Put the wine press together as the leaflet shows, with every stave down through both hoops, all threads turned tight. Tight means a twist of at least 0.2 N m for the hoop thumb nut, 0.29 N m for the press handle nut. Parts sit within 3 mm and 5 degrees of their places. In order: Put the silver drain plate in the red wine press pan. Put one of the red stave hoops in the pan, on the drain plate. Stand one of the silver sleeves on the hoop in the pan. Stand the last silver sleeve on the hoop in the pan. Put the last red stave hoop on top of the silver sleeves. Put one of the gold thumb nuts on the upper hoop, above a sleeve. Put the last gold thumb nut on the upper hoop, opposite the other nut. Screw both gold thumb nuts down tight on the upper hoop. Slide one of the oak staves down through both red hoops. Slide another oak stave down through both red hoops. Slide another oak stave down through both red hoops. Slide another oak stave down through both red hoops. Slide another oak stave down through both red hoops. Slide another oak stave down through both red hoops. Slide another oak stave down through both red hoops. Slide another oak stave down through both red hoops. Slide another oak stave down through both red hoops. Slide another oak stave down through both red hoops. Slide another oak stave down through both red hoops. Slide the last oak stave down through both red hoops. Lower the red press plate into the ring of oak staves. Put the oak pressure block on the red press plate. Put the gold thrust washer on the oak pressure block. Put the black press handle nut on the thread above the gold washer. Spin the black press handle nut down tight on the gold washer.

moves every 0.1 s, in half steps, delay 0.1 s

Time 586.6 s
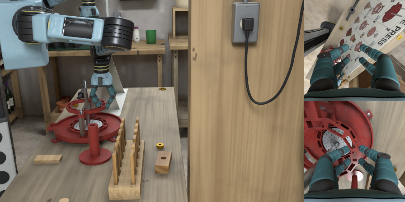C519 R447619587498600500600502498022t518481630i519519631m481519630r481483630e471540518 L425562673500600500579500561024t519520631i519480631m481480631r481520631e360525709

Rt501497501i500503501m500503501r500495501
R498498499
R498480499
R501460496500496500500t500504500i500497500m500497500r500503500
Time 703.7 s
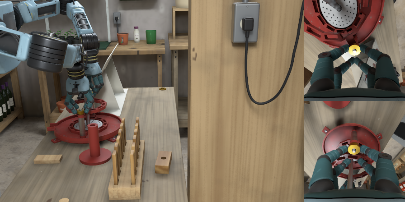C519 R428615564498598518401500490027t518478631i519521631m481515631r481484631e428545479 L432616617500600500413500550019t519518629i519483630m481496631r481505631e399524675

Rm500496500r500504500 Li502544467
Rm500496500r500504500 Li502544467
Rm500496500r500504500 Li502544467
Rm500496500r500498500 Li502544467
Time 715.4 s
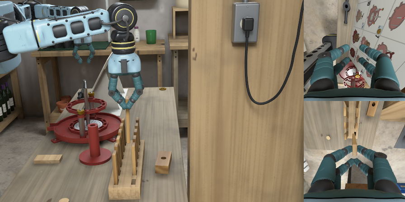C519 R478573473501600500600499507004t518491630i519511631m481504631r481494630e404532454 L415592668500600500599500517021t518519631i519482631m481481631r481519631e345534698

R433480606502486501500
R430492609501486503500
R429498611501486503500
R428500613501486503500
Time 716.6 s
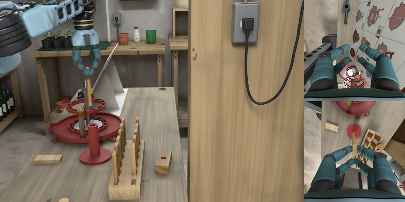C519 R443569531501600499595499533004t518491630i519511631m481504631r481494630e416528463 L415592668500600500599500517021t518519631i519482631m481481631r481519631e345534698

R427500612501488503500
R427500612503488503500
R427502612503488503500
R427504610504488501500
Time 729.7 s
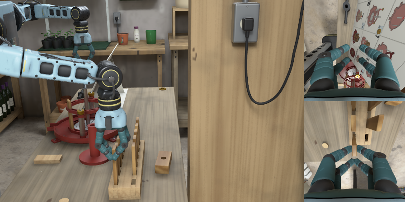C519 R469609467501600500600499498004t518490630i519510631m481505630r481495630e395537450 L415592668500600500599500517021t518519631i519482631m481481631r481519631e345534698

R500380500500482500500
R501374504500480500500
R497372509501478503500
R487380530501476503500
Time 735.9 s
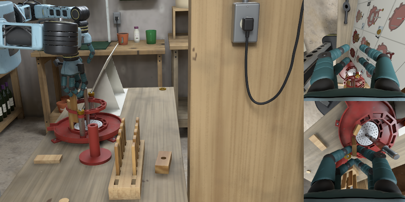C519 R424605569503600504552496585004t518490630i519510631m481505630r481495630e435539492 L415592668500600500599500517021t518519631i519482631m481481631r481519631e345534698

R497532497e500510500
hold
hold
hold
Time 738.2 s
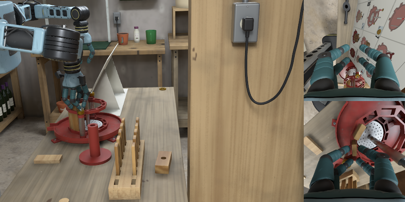C519 R424613569503600504552495585019t518482631i519517631m481514631r481489630e435542493 L415592668500600500599500517021t518519631i519482631m481481631r481519631e345534698

R497482497m500502500r500492502
R499462491500502500500t500499500i500501500m500502500r500490502
R514446473500508500500r500492502
R529440449500516500500r500498500
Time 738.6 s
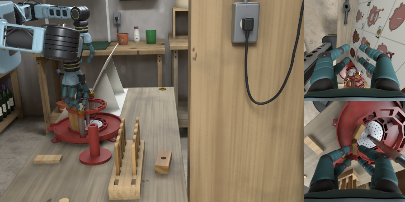C519 R424609568503600504553495585018t518483631i519517631m481517631r481481631e434540491 L415592668500600500599500517021t518519631i519482631m481481631r481519631e345534698

R542434428500522500500r500502500
R550432418497528501500
R555434409497530501500
R559442406497532501500e446472419
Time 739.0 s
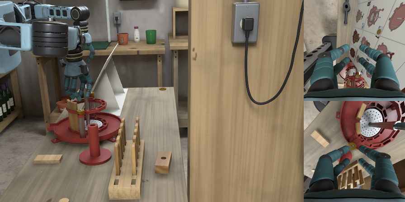C519 R432598556503600504564495577020t518482631i519518631m481518631r481481631e427534476 L415592668500600500599500517021t518519631i519482631m481481631r481519631e345534698

R561456400497534501500
R564468397497536501500
R567482394497536501500
R568494392497538501500
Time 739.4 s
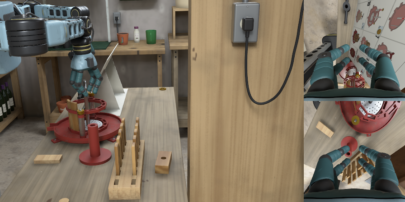C519 R443590539503600503578496562020t518482631i519518631m481518631r481482631e416532463 L415592668500600500599500517021t518519631i519482631m481481631r481519631e345535698

R568504390497538501500
R566508392497540501500
R566510392497540501500
R566512392497538501500e472502482
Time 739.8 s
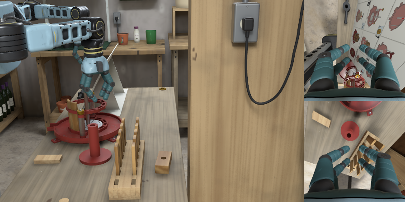C519 R455590520502600502591498542020t518482631i519518631m481518631r481482631e408534457 L415592668500600500599500517021t518519631i519482631m481481631r481519631e345535698

R568516392498536499500e479500486
R567524394498536499500e487500493
R564532395498534499500
R564538395498532499500
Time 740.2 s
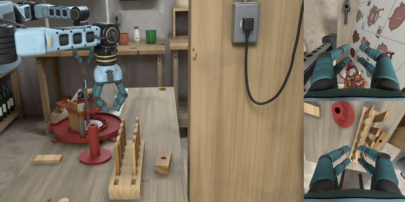C519 R467594501501600501598499521020t518482631i519518631m481518631r481482631e405534455 L415592668500600500599500517021t518519631i519482631m481481631r481519631e345534698

R562544397498530499500
R559550404498528499500
R546554423498522499500
R532554446496516499500
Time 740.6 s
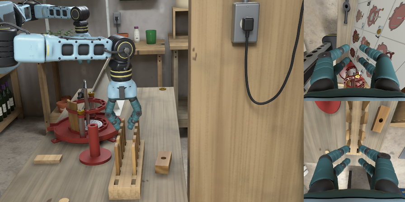C519 R478602484500600501600500503020t518482631i519518631m481518631r481482631e408536457 L415591668500600500599500517021t518519631i519482631m481481631r481519631e345534698

R517540470
hold
hold
hold
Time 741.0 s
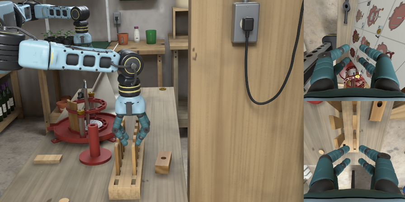C519 R482608479500600500600500498020t518482631i519518631m481518631r481482631e409538458 L415592668500600500599500517021t518519631i519482631m481481631r481519631e345534698

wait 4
R499498502
hold
hold
hold
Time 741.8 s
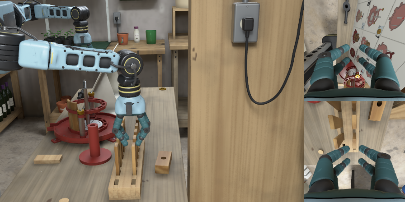C519 R482608479500600500600500498020t518482631i519518631m481518631r481482631e409538458 L415592668500600500599500517021t518519631i519482631m481481631r481519631e345534698

R497516501
R499534504
R499544504
R499542502
R497526501
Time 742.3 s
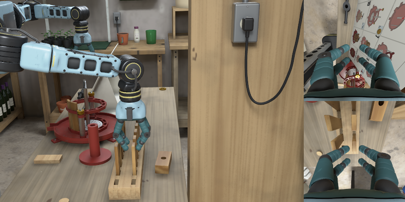C519 R482614479500600500600500498020t518482631i519518631m481518631r481482631e411540459 L415592668500600500599500517021t518519631i519482631m481481631r481519631e345534698

hold
hold
R498498499t500504500i500496500m500495500r500506499
Rr500506499
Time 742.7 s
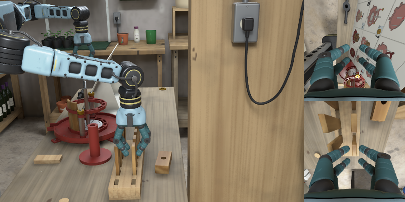C519 R482616479500600500600500498020t518482631i519518631m481518631r481482631e411540459 L415592668500600500599500517021t518519631i519482631m481481631r481519631e345534698

Ri500496500r500505500
Rt500504500i500495500m500495500r500504500
Rt500504500m500495500r500504500
Rt500504500i500496500r500505500
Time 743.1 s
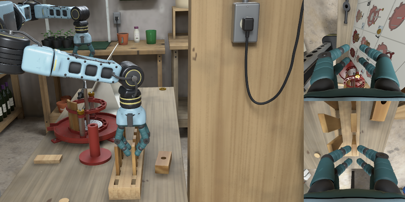C519 R482616479500600500600500498010t518487631i519513631m481512631r481488631e411540459 L415592668500600500599500517021t518519631i519482631m481481631r481519631e345534698

Rt500502500i500495500m500495500r500505500
Rt500499500i500501500m500495500r500504500
Rr500505500
Rt500504498i500494497m500496498r500504498
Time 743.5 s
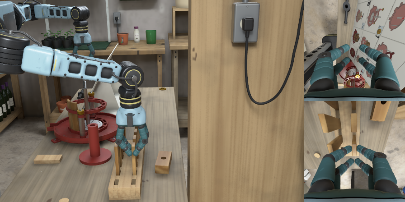C519 R482616479500600500600500498008t518487631i519512632m481507631r481492631e411540459 L415592668500600500599500517021t518519631i519482631m481481631r481519631e345534698

Rt500510496i500485494m500489494r500511494
Rt500514494i500478490m500482489r500518489
Rt500514494m500482489r500518489
Ri500480490
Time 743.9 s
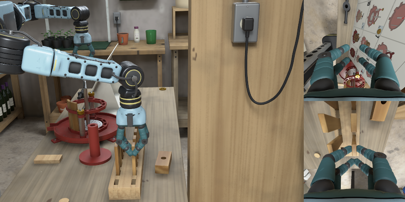C519 R482616479500600500600500498004t518490630i519510631m481505630r481495630e411540459 L415592668500600500599500517021t518519631i519482631m481481631r481519631e345534698

Ri500480490m500483490r500517490
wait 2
R498480499
R498460499
R498430499502496501500
R497410501502490501500e494474494
R501388503500480500500e496470494
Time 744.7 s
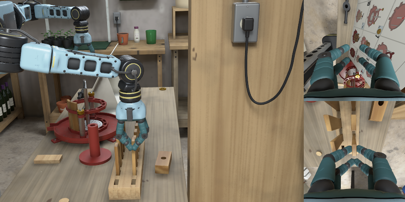C519 R482608479500600500600500499004t518490630i519510631m481505630r481495630e409537457 L415592668500600500599500517021t518519631i519482631m481481631r481519631e345534698

R502376501500470500500e499464502
R501368504500464500500e504472501
R495368513499460502500e504472506
R483380536499458502500e508474507
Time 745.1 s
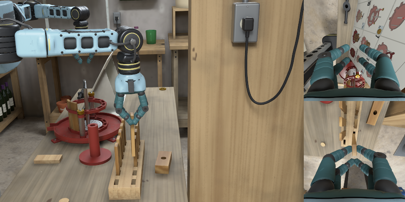C519 R482586480501600501599499517004t518490630i519510631m481505630r481495630e408532457 L415592668500600500599500517021t518519631i519482631m481481631r481519631e345534698

R468400561499456502500e504476506
R453430585499454502500e506480506
R443460601499452502500
R441484607499452502500
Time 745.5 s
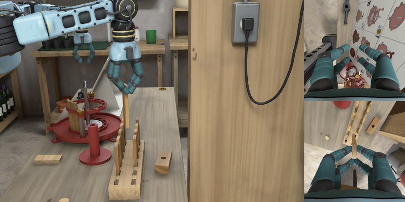C519 R477570491501600500590499543004t518490630i519510631m481505630r481495630e409528457 L415592668500600500599500517021t518519631i519482631m481481631r481519631e345534698

R441494608500452500500
R441500607499452502500
R439500606501452503500
R439500608501454503500
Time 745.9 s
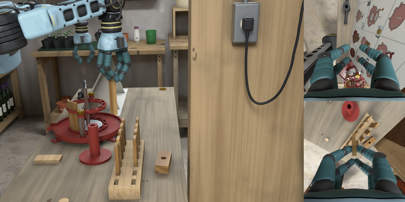C519 R467569510501600499574500567004t518490630i519510631m481505630r481495630e411528460 L415592668500600500599500517021t518519631i519482631m481481631r481519631e345534698

R438500610502454501500e534486531
R435500611502452501500e538484537
R435500613502452501500e542480544
R432500614501454503500e548484555
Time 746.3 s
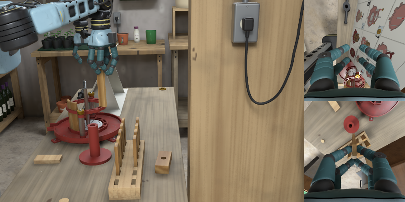C519 R456569529501600499552500585004t518490630i519510631m481505630r481495630e418525466 L415592668500600500599500517021t518519631i519482631m481481631r481519631e345534698

R431502618501454503500
R431502618501456503500
R429504617502458501500
R430514615502462501500
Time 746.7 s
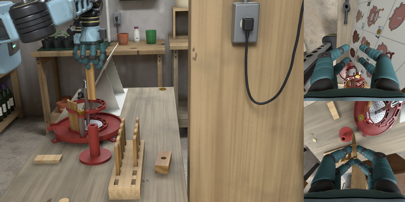C519 R445569550501600499527501596004t518490630i519510631m481505630r481495630e427523479 L415592668500600500599500517021t518519631i519482631m481481631r481519631e345534698

R432526608502464501500e543496589
R449546579502470501500e531506568
R468558548504478501500
R484546520504488501500
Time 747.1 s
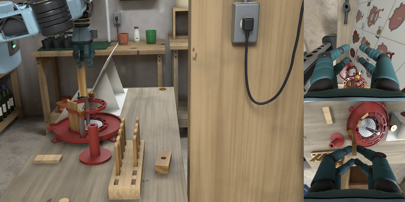C519 R435575567501600499507501600004t518490630i519510631m481505630r481495630e434523492 L415592668500600500599500517021t518519631i519482631m481481631r481519631e345534698

hold
R496506501502498501500
hold
hold
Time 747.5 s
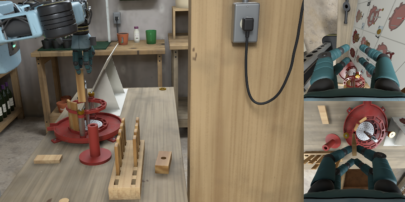C519 R434579569500600500503500600004t518490630i519510631m481505630r481495630e434525493 L415592668500600500599500517021t518519631i519482631m481481631r481519631e345534698

hold
R499500497
hold
hold
hold
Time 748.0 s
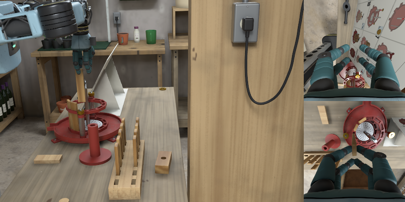C519 R434579569500600500503500600004t518490630i519510631m481505630r481495630e434525493 L415592668500600500599500517021t518519631i519482631m481481631r481519631e345534698

hold
R498500495
hold
hold
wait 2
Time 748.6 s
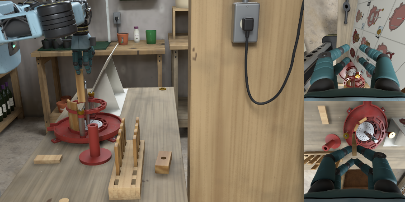C519 R434579569500600500503500600004t518490630i519510631m481505630r481495630e434525492 L415592668500600500599500517021t518519631i519482631m481481631r481519631e345534698

R499518496504500501500
R498536493506502500500
R498546493
R498542495
R499534497
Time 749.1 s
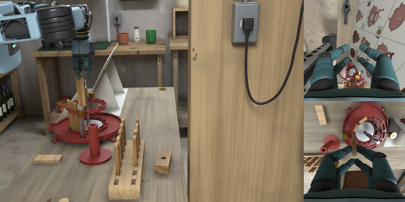C519 R434585568500600503504497600004t518490630i519510631m481505630r481495630e434529490 L415592668500600500599500517021t518519631i519482631m481481631r481519631e345534698

R498526499
R498522499
R497518497
R499512497
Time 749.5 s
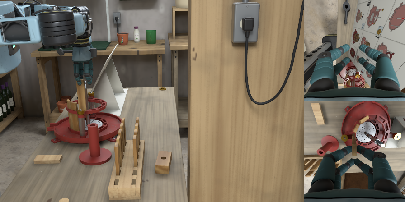C519 R434591569500600503504497600004t518490630i519510631m481505630r481495630e434531490 L415592668500600500599500517021t518519631i519482631m481481631r481519631e345534698

hold
hold
hold
R498522499
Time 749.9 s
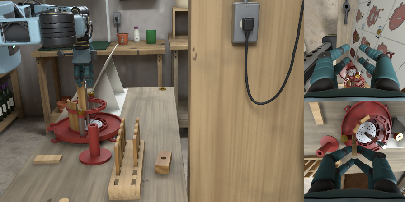C519 R434592568500600503504497600004t518490630i519510631m481505630r481495630e434531490 L415592668500600500599500517021t518519631i519482631m481481631r481519631e345534698

R498544499
R498566499e503524503
R498572499
R497566497
